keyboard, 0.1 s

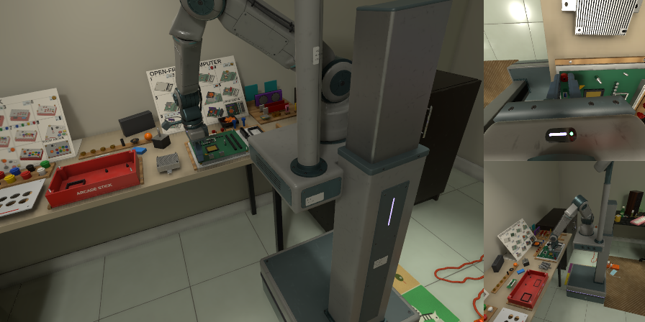R -206 501 872, 0 100 0, -38 0 93, 15. Base. Camera 544, -6 52 85, 99 11 0

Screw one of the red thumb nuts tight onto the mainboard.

> a1 s1 e11 x5
